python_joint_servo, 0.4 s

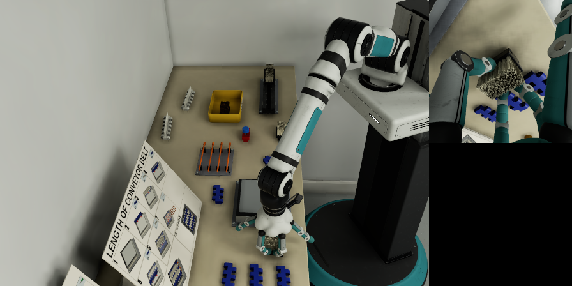R joints -32 55 78 0 47 -26, 600 340 41, 0 0 -100, 53 85 0, 31, tips 0 -24 146, 103 -33 138, 10 21 146, -10 21 146, -106 -34 135. Torso joints 764. Base. Camera 942 1064 1056, -20 -75 -62, -95 31 -6
arm.servo_j([-0.560, 0.963, 1.354, 0.001, 0.821, -0.456])
arm.gripper.move(0.031)
arm.move_thumb(0.000, -0.024, 0.146)
arm.move_index(0.103, -0.033, 0.138)
arm.move_middle(0.010, 0.021, 0.146)
arm.move_ring(-0.010, 0.021, 0.146)
arm.move_little(-0.106, -0.034, 0.135)
torso.move(0.764)
base.move(0.000, 0.000, 0.000)

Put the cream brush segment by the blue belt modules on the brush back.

arm.servo_j([-0.549, 0.848, 1.422, 0.001, 0.868, -0.441])
arm.gripper.move(0.016)
arm.move_thumb(0.000, -0.004, 0.135)
arm.move_index(0.101, -0.033, 0.139)
arm.move_middle(0.007, 0.001, 0.137)
arm.move_ring(-0.007, 0.000, 0.136)
arm.move_little(-0.097, -0.031, 0.141)
